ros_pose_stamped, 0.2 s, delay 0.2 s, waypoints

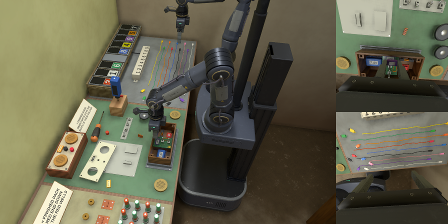R 323 -307 1093, 0 0 -100, 0 -100 0, 110. L 348 302 921, 1 0 -100, 1 -100 0, 29. Base. Camera 177 1069 1890, 10 -68 -72, -99 -17 2
right_pose: {position: {x: 0.3225, y: -0.3065, z: 1.0926}, orientation: {x: -1.000, y: 0.000, z: 0.001, w: 0.000}}
right_gripper: {position: 0.1100}
left_pose: {position: {x: 0.3482, y: 0.3018, z: 0.9211}, orientation: {x: 1.000, y: 0.006, z: 0.003, w: 0.002}}
left_gripper: {position: 0.0288}
base: {forward: 0.0000, left: 0.0000, turn_left: 0.000}

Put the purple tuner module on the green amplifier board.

right_pose: {position: {x: 0.3226, y: -0.3066, z: 1.0925}, orientation: {x: -1.000, y: 0.000, z: 0.000, w: 0.000}}
left_pose: {position: {x: 0.3415, y: 0.3066, z: 0.9163}, orientation: {x: 1.000, y: 0.008, z: 0.001, w: 0.002}}
left_gripper: {position: 0.0000}
base: {forward: 0.0002, left: 0.0003, turn_left: 0.001}
